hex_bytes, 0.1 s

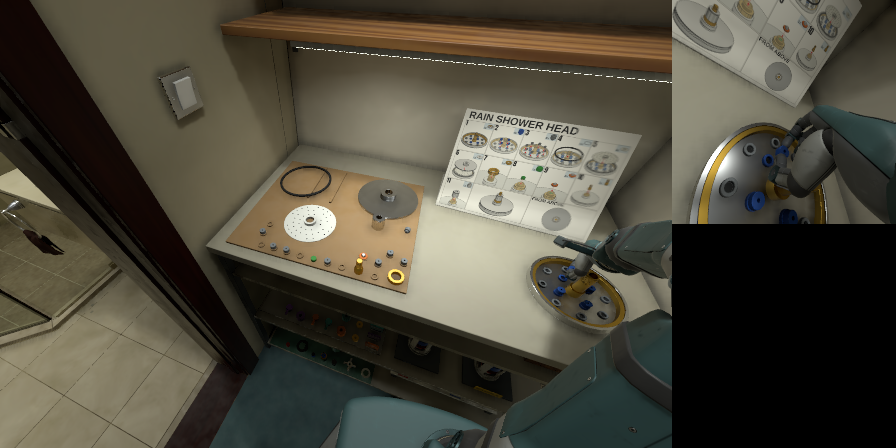R 581 544 366, 2 100 2, 74 -2 67, 4, tips 18 33 106, 19 60 108, 7 44 67. Base. Camera 581, 0 72 70, 100 0 0

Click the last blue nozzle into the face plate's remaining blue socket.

800800800800800800FD1800800800800800800800800800800800800
